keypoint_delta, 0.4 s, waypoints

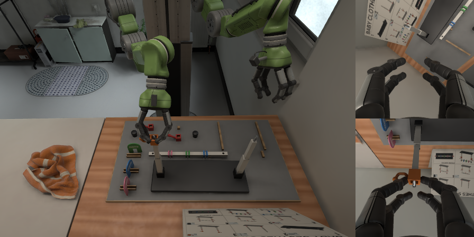R -82 481 342, -8 77 -64, 100 8 -3, 22, tips 18 -19 147, 18 18 146, -18 13 144, -18 -13 144. L 290 416 457, 14 91 -40, -46 41 79, 38, tips 19 27 147, 18 -27 146, -18 -27 147, -18 27 147. Base. Camera 786, -1 75 66, 100 2 0

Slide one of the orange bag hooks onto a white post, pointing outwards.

R500499500516501500485499501t500505498i500494498m500499500r500501500 L500500500498502504502498497t500500500i500499500m500500500r500501500 B500500500
